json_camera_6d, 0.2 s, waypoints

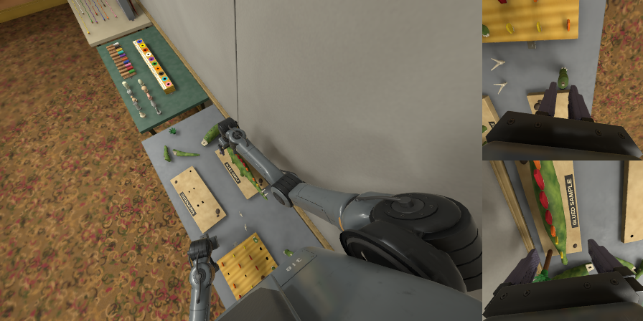R -59 -70 896, 0 36 93, -83 52 -20, 94. L -148 405 786, 0 36 93, -93 34 -13, 25. Base. Camera 995, 0 -36 -93
{"right": {"position": [-0.059, -0.070, 0.896], "rotation": [0.559, 0.773, -0.300, -0.829, 0.521, -0.203], "gripper": 0.094}, "left": {"position": [-0.148, 0.405, 0.786], "rotation": [0.361, 0.868, -0.341, -0.933, 0.337, -0.130], "gripper": 0.025}, "base": [0.000, 0.000, 0.000]}

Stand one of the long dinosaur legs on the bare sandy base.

{"right": {"position": [-0.059, -0.070, 0.896], "rotation": [0.559, 0.773, -0.300, -0.829, 0.521, -0.203], "gripper": 0.094}, "left": {"position": [-0.149, 0.405, 0.787], "rotation": [0.360, 0.869, -0.340, -0.933, 0.336, -0.130], "gripper": 0.025}, "base": [0.000, 0.000, 0.000]}
